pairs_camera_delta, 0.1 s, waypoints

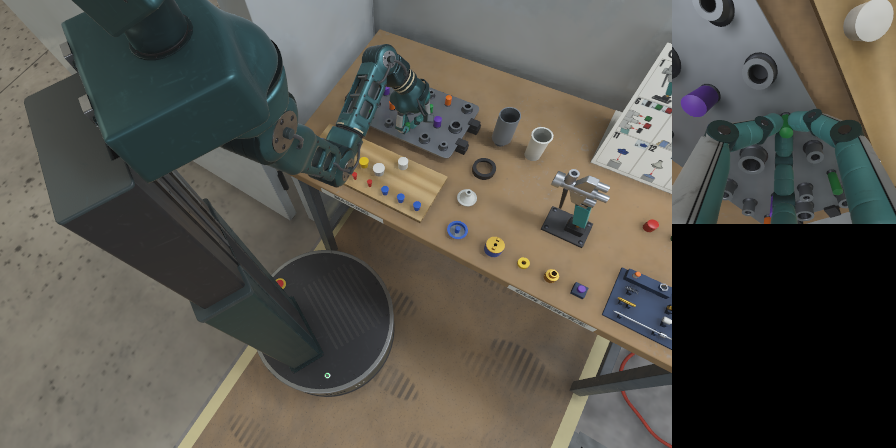R 199 -274 1150, 13 42 90, -99 -2 15, 7, tips 0 -10 152, 12 7 152, -10 6 151. Base. Camera 981, -13 -42 -90

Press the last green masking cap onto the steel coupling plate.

position x=+0 y=+0 z=+0 rotation rx=+0.1 ry=+0.1 rz=-0.1 grip=-1 thumb thumb_x=+0 thumb_y=-1 thumb_z=+0 index index_x=+1 index_y=+0 index_z=+0 middle middle_x=+0 middle_y=+0 middle_z=-1 | base forward=+0 left=+0 turn_left=-0.1
